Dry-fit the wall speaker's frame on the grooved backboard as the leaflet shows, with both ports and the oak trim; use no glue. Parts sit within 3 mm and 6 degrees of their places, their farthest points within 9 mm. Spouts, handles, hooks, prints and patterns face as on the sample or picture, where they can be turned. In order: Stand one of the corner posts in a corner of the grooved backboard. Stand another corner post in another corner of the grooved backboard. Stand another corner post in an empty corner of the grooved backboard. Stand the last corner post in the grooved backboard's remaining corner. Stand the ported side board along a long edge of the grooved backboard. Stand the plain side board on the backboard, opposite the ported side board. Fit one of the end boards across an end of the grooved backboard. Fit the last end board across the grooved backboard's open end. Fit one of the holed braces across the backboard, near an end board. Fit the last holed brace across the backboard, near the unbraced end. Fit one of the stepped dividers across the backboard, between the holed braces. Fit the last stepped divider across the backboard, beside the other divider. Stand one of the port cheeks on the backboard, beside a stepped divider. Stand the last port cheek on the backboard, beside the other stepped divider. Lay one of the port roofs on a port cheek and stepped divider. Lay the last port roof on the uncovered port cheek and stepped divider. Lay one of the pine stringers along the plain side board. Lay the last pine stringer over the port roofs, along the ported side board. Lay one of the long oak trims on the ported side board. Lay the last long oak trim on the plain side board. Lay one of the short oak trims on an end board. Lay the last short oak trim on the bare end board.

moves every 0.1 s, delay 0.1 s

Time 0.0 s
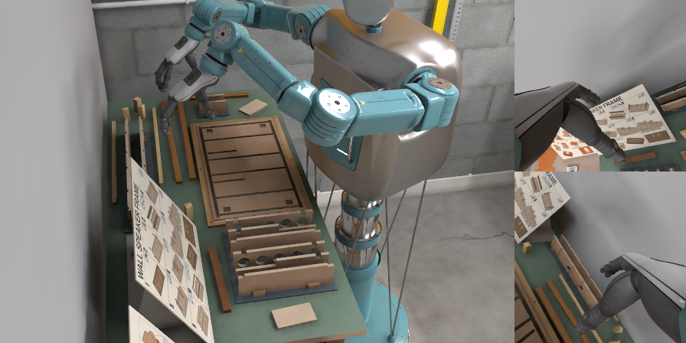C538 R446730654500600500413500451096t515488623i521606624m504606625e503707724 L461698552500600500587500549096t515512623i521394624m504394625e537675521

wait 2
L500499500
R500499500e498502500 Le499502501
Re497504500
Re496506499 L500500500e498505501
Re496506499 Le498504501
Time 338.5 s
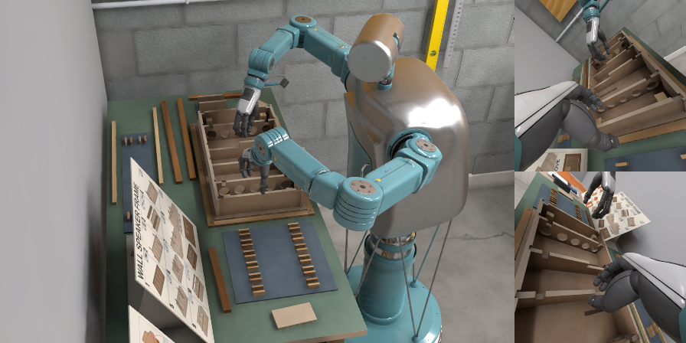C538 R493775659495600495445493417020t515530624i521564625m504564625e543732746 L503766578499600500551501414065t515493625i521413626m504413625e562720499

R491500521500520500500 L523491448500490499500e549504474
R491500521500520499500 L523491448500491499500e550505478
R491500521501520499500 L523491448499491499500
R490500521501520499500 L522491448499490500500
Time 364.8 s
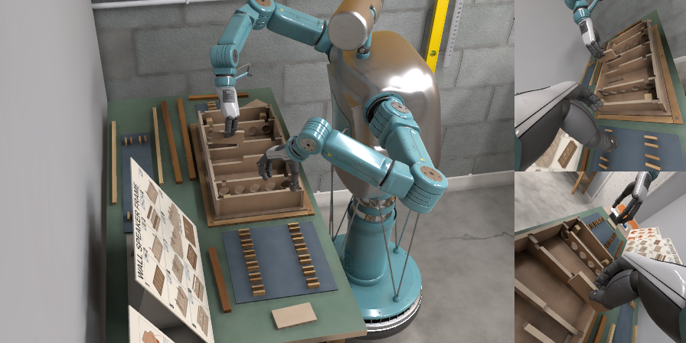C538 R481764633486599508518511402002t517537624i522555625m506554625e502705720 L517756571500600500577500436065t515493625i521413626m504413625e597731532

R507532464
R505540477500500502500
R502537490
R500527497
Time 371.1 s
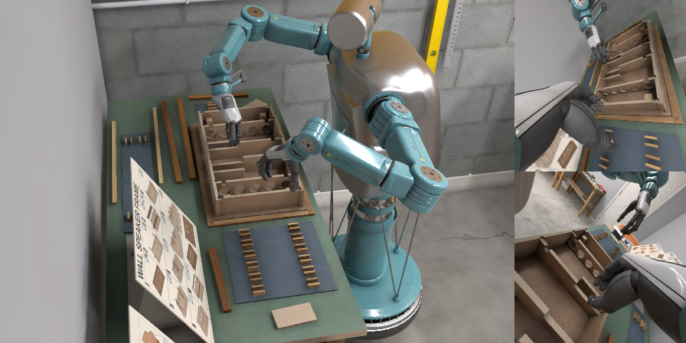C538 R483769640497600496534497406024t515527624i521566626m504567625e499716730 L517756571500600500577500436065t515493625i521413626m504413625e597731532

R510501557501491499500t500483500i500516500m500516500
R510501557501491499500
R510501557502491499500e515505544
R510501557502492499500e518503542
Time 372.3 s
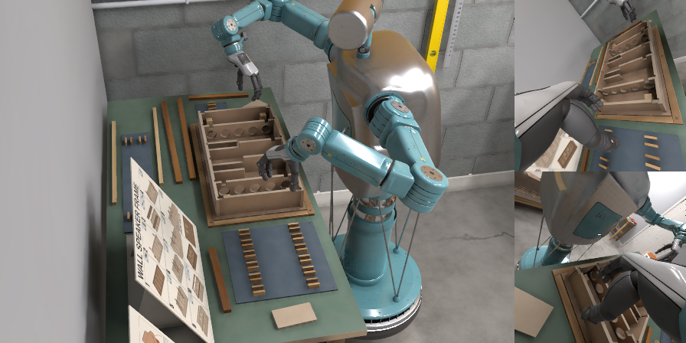C538 R496769713499600498567499426066t515506624i521587626m504587625e524725784 L517756571500600500577500436065t515493625i521413626m504413625e597730532

R508529546501493499500
R506540533501495499500
R503546520
R501540510501498500500
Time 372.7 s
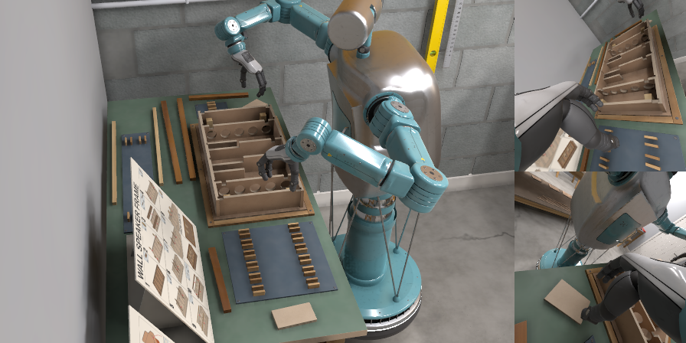C538 R499782730500600499573499432066t515506624i521587626m504587625e532731790 L517756571500600500577500436065t515493625i521413626m504413625e597730532

R501529504501499500500e498504499
R500516501
hold
hold
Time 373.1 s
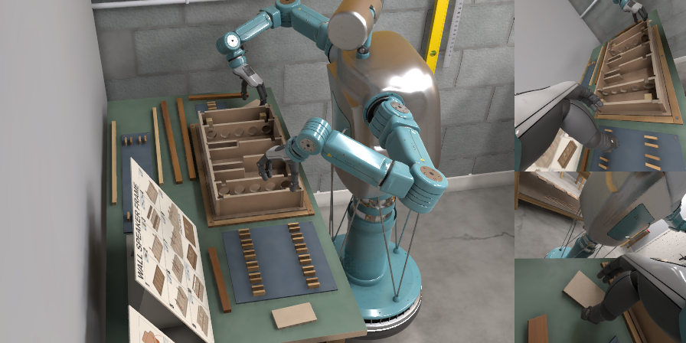C538 R499793732500600500574500432066t515506624i521587626m504587625e531733790 L517756571500600500577500436065t515493625i521413626m504413625e597731532

hold
hold
R500505499
R499510500
R499512500
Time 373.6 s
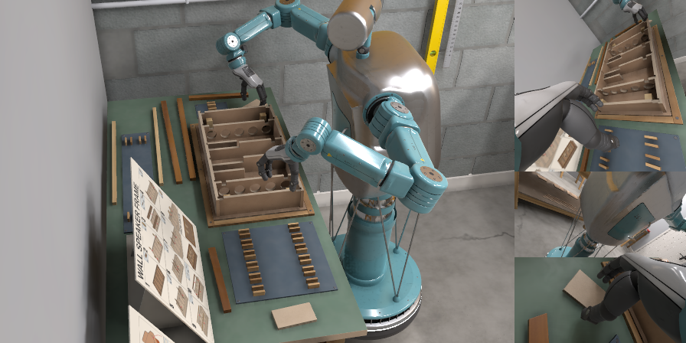C538 R499793731500600500574500432066t515506624i521587626m504587625e531733790 L517756571500600500577500436065t515493625i521413626m504413625e597731532

R500512500
hold
R500503500
Rt500506500i500496500m500494500
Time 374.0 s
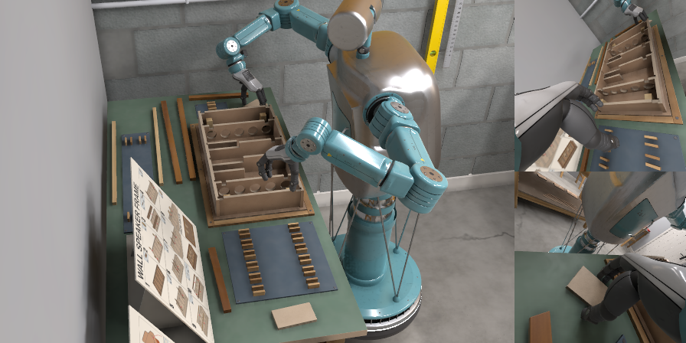C538 R499797731500600499574499432065t515506624i521586626m504587625e531734789 L517756571500600500577500436065t515493625i521413626m504413625e597731532

Rt500511500i500490500m500490500
Rt500514500i499492500m500496500
Rt502528496i499483498m500493499
Rt503537490i499476495m500489497
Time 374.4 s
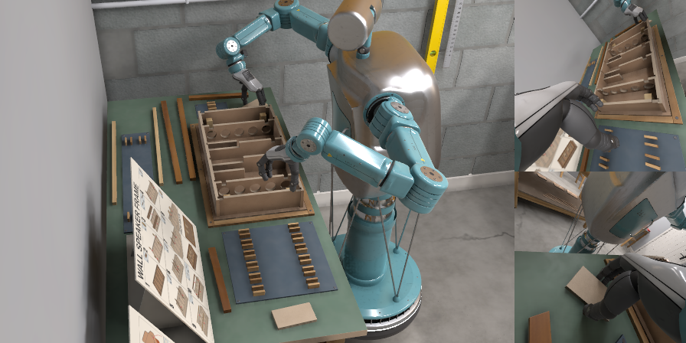C538 R499797731500600500574500432051t515515625i521581626m504581625e530734789 L517756571500600500577500436065t515493625i521413626m504413625e597731532

Rt503534491m500487497
Rt502534490i500475494m501484496
Rt502532491i500476495m501485497
Rt501528493i500480496m500487497
Rt501524495i499483498m500490499
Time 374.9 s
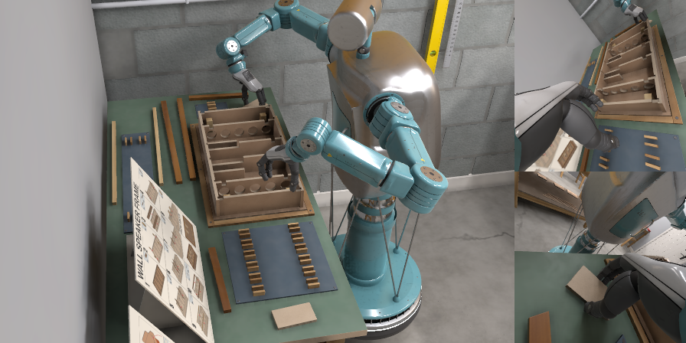C538 R499797731500600500574500432049t515516624i521580625m504580625e530734789 L517756571500600500577500436065t515493625i521413626m504413625e597731532

Rt500521496i499486498m500492499
R500502501t500517497i500489499m500493499
R500494501t500515498i500490499m500494499
R500483500t500514498m500492499
R498468495500501500500t501517497i499488498
R496458488500503500500t501520496i499487498m500491498
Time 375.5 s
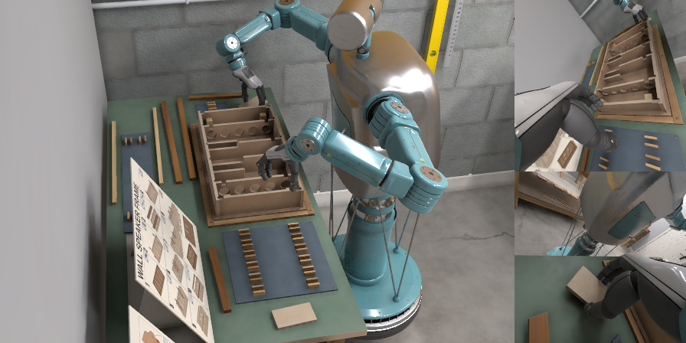C538 R499790731500600500573500432050t515515624i521579625m504580625e531732789 L517756571500600500577500436065t515493625i521413626m504413625e597731532

R493458477500506500500t501521496e489486492
R490464467500508500500t501522496i500487498e483485487
R486475458500510500500t501523496i500486498e477487481
R484485452500512500500e475487477
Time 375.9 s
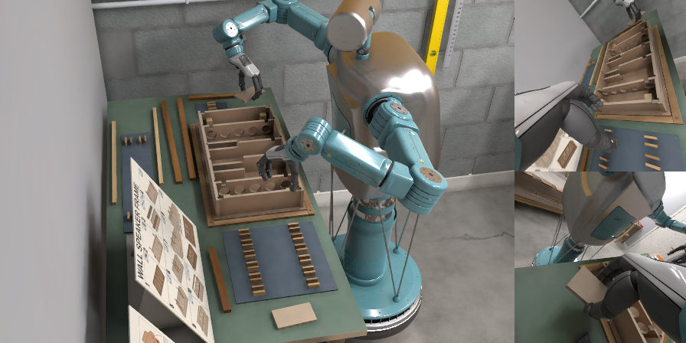C538 R495775718500600500566500425049t515515624i521579625m504579625e525727784 L517756571500600500577500436065t515493625i521413626m504413625e597731532

R484493449500513500500
R483496449499513500500
R483498449499513500500
R483498448499513500500e477494470
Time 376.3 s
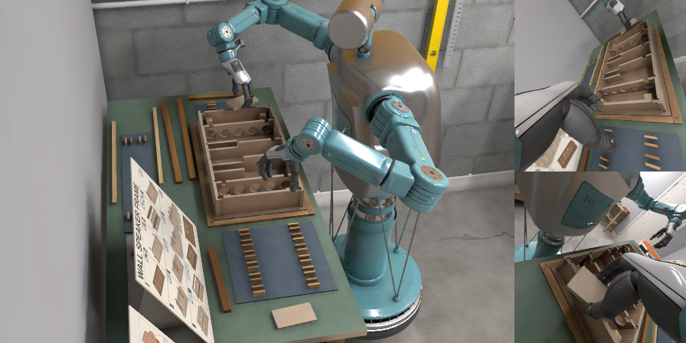C538 R488773697500600500551500414049t515515624i521579625m504579625e514723773 L517756571500600500577500436065t515493625i521413626m504413625e597730532

R483498448499513501500e478491467
R483498448500513501500e480490465
R483497448500513501500e481492462
R483498449499513501500e483494461
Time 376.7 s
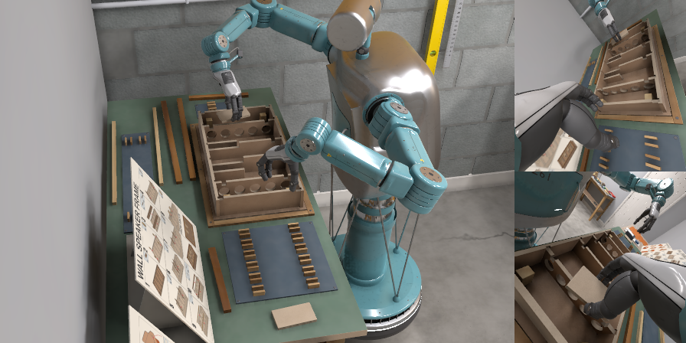C538 R481772676500600501534501406049t515515624i521579625m504579625e505720758 L517756571500600500577500436065t515493625i521413626m504413625e597731532

R483499450499512501500e486494461
R485501455499511500500e489495464
R489508469500508500500
R494515485
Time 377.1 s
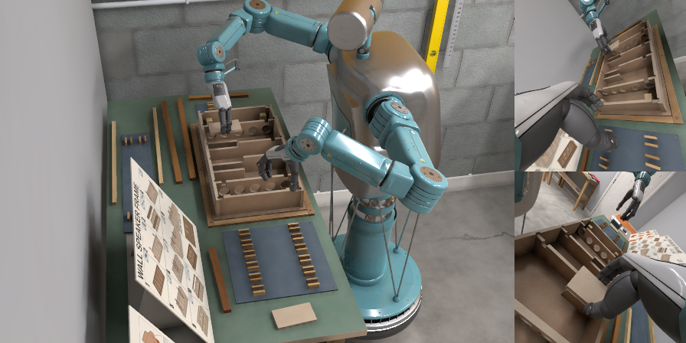C538 R475772658500600500520500402049t515515624i521579625m504579625e500718743 L517756571500600500577500436065t515493625i521413626m504413625e597731532

R498512496499502501500
R499505500499501501500
hold
hold
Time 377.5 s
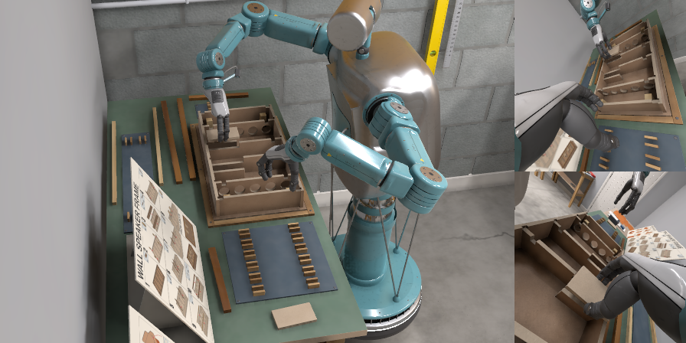C538 R475775657500600500518500402049t515515624i521579625m504579625e500719743 L517756571500600500577500436065t515493625i521413626m504413625e597731532

hold
R500504499500499501500
R500507498
R500507498500499501500
R500506500
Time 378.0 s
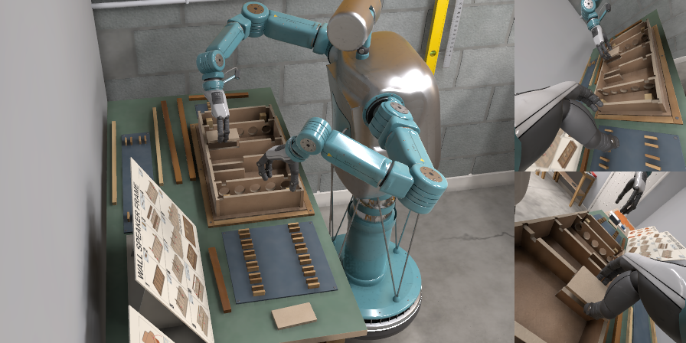C538 R475777656499600500519500402049t515515624i521579625m504579625e499720742 L517756571500600500577500436065t515493625i521413626m504413625e597731532

R500505500
R500504500
R499503500
R498502500
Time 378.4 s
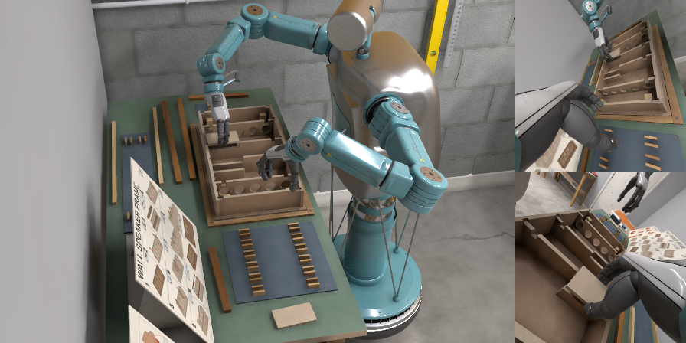C538 R474779656498600500519500402049t515515624i521579625m504579625e499721742 L517756571500600500577500436065t515493625i521413626m504413625e597731532

R499503500
R499505500
hold
hold
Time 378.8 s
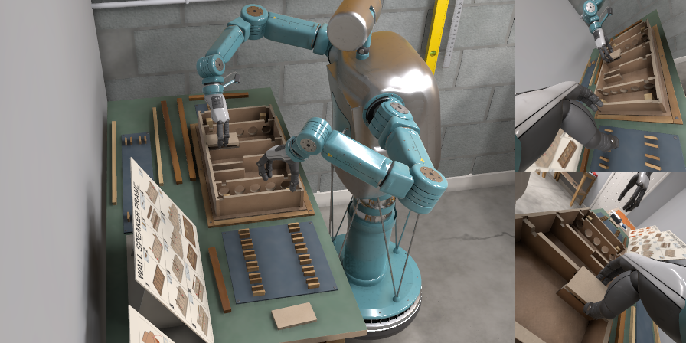C538 R474780656498600500519500402049t516515624i521579625m504579625e499722742 L517756571500600500577500436065t515493625i521413626m504413625e597731532

hold
hold
hold
R499501502496500500500
R499502504492500501500
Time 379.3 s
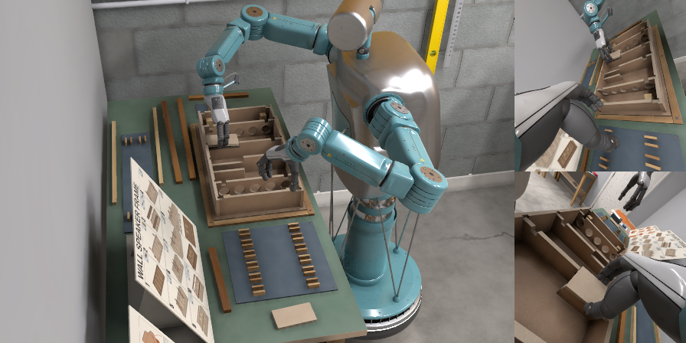C538 R474781656498600498519498402049t516515624i521579625m504579625e499723743 L517756571500600500577500436065t515493625i521413626m504413625e597731532

R499502505490500501500
R500501504490500501500
R500502504491500501500e504509515
R500501504491500502500
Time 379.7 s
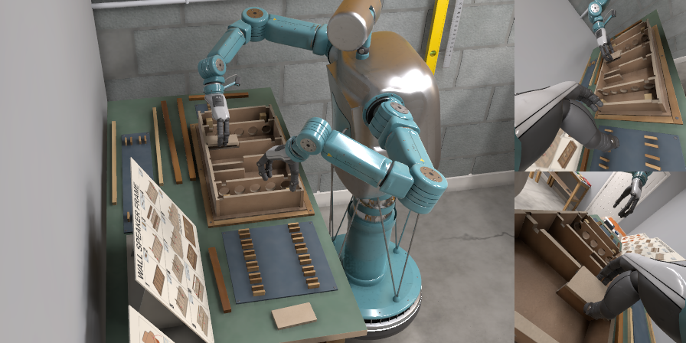C538 R474781657497599486520487403049t516515624i521579625m504579625e500727749 L517756571500600500577500436065t515493625i521413626m504413625e597731532

R500501504490501502500
R500501504489501501500
R500502505487501500500
R500501505486501500500
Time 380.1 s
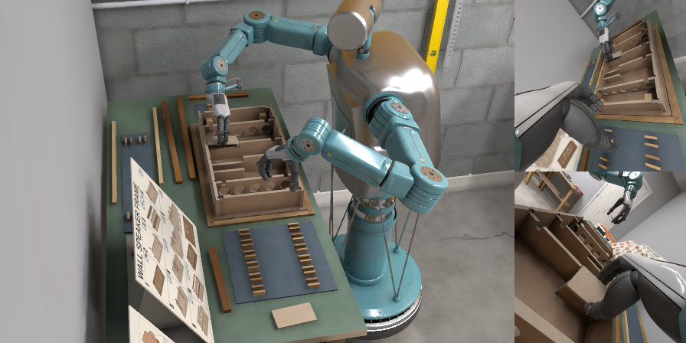C538 R474781658494596472519473406049t515515624i521579625m504579625e502732756 L517756571500600500577500436065t515493625i521413626m504413625e597731532

R500501501490500500500
R501500496497500501500
R501501494503500501500
R501501495507500501500
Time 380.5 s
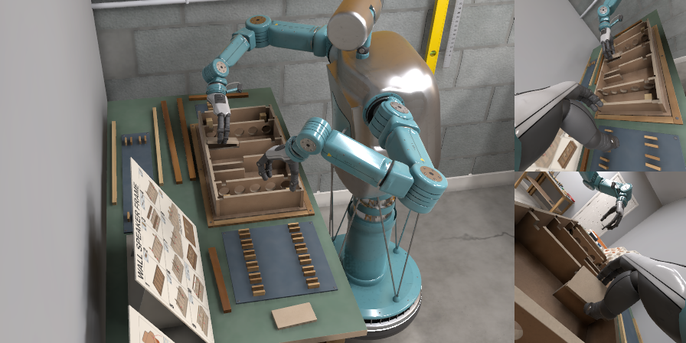C538 R474782658493592462519464409049t515515624i521579625m504579625e504738760 L517756571500600500577500436065t515493625i521413626m504413625e597731532

R501501497509500502500t500523496i500487498m501491498
R501501497511500502500e495478488
R501502495513500503500
R500502494514500503500
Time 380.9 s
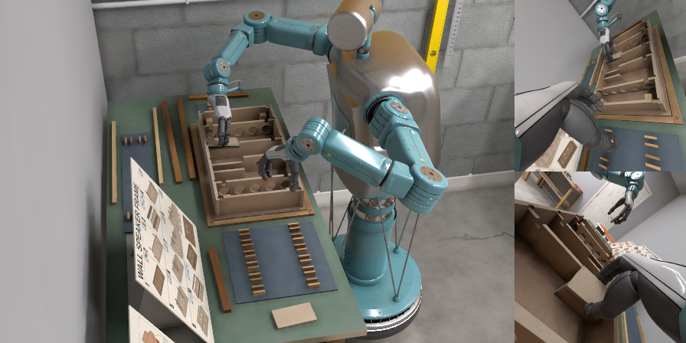C538 R475783657491597477519479404049t515515624i522579625m505579625e502729754 L517756571500600500577500436065t515493625i521413626m504413625e597731532

R500502496512500502500
R500501498508500502500
R499501501504500501500
R499500504502500500500
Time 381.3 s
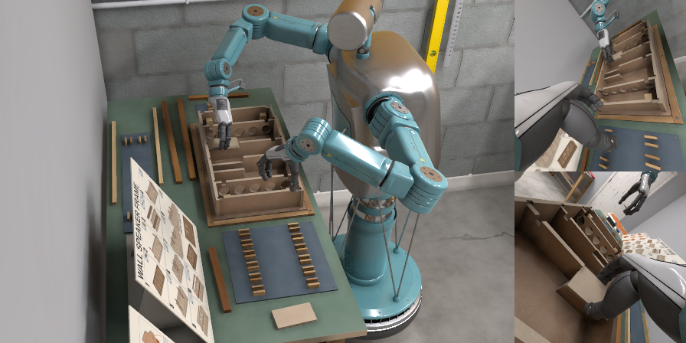C538 R474783656488599490520492402049t515515624i522579625m505579625e500724748 L517756571500600500577500436065t515493625i521413626m504413625e597731532

R499500503503500500500t500522496
R500501500504500501500
R500501496504500500500
R500501495503500499500e498495490
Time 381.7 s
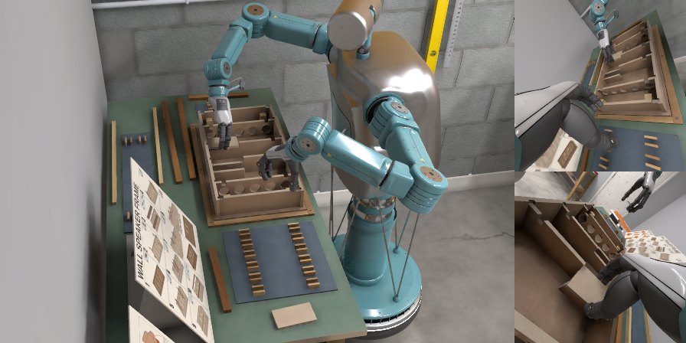C538 R474784657488599495519497402049t515515624i522579625m505579625e500723747 L517756571500600500577500436065t515493625i521413626m504413625e597731532

R499502497503500497500e498496490
R499502500503500496500
R498503501503500494500
R499504500502499493500
